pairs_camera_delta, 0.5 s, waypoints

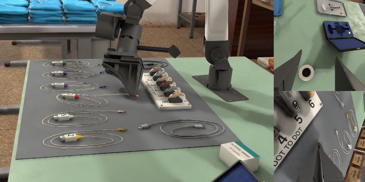R -7 1 961, -20 89 -41, -18 -44 -88, 4. L 234 150 388, -78 52 34, 7 -46 88, 75. Camera 379, 5 -93 -37

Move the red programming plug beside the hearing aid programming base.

R: position x=+0 y=+3 z=+1 rotation rx=-0.9 ry=+0.1 rz=-0.1 grip=+15
